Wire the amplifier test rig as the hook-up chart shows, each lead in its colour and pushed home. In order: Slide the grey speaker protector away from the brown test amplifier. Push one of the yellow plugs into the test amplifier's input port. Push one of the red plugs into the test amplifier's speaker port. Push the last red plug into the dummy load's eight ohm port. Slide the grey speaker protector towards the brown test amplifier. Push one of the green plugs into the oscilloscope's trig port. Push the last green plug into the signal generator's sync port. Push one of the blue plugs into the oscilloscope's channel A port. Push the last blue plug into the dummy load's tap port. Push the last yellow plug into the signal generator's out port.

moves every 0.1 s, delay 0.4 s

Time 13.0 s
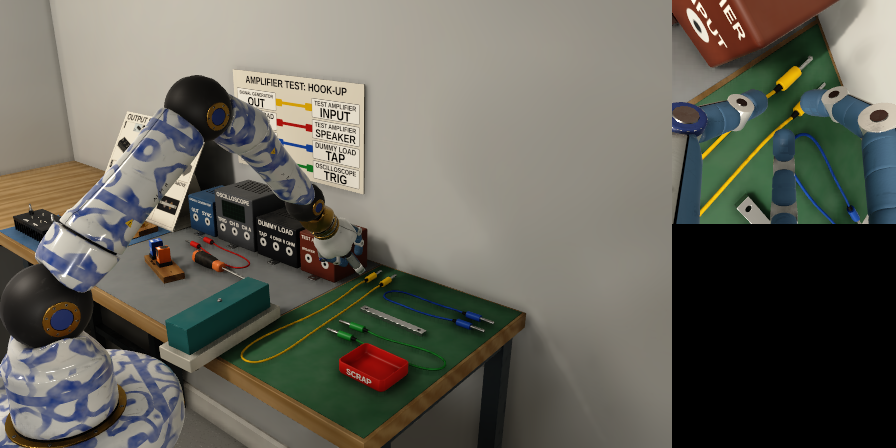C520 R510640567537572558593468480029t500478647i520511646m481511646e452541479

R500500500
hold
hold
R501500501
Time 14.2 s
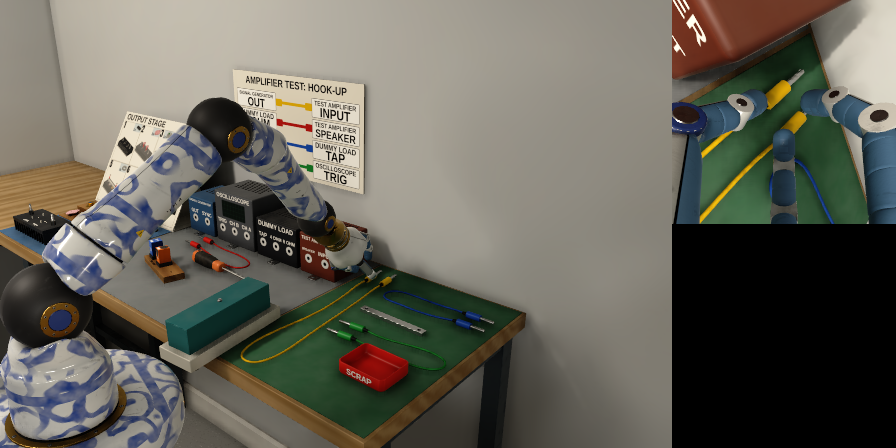C520 R515646572539568562592463484029t500477647i520511646m481511646e457549481

R502501503
R502502503
R503502504
R502503503
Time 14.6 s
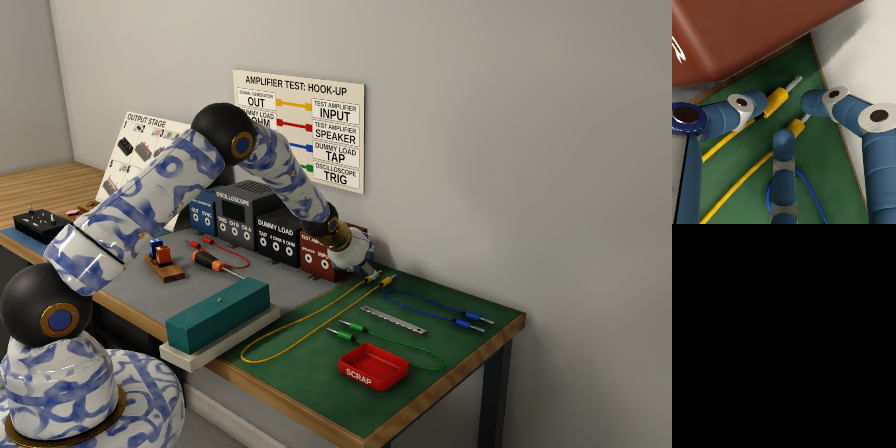C520 R516646574538568563592463484029t500477647i520511646m481511646e458551482

R501504502
R501505501
R501505500
R500505500
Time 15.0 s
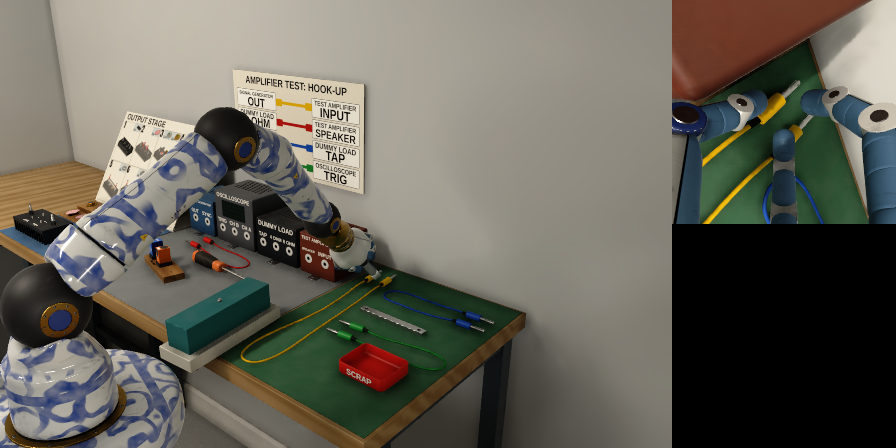C520 R517647576538568563592463484029t500477647i520511646m481511646e459552483

R500504501
R500504501
R500504500
R500503500
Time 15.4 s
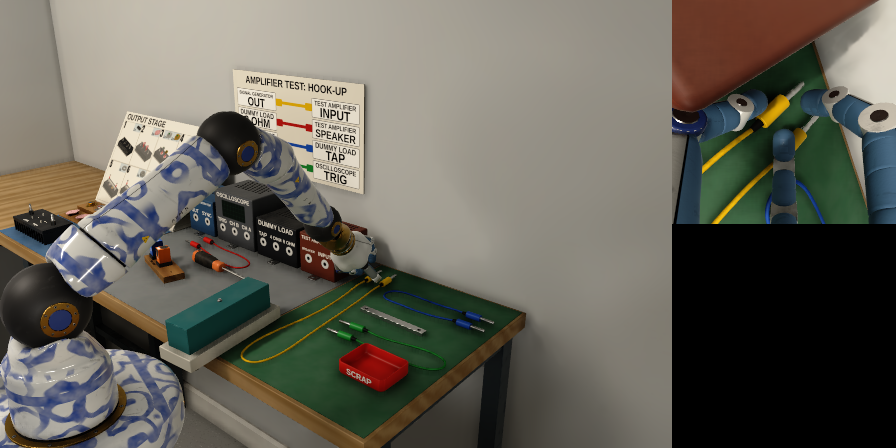C520 R517650576538568563592463484029t500477647i520511646m481511646e460554484

R500503500
R500504500
R500504500
R500504500
